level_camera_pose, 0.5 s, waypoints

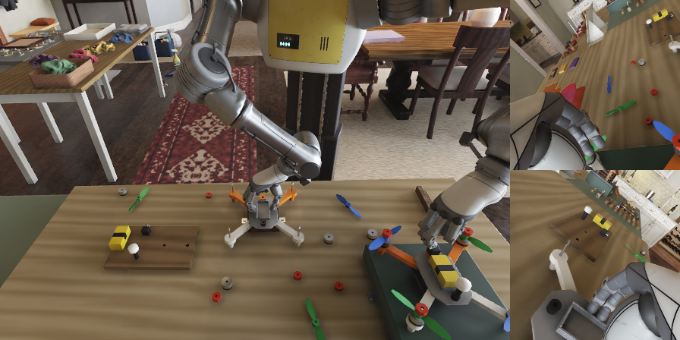R 8 654 692, -3 100 0, -100 -3 0, 40, tips 14 25 133, 26 82 135, 7 82 136, -12 46 60. L 360 493 431, 0 100 -1, 88 1 47, 31, tips 15 -27 134, 25 -74 135, 7 -74 135, -11 -44 71. Base. Camera 1532, -2 59 80, 100 3 0
R502664423497600500400497500040t500500500i500500500m500500500r500500500 L590623358500600499588501547031t500500500i500500500m500500500r500500500 B500500500

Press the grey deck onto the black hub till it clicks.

R502659423497600501400497500059t498485501i500503500m500503500r500497510 Lt500501500i500501500m500499500r500500499
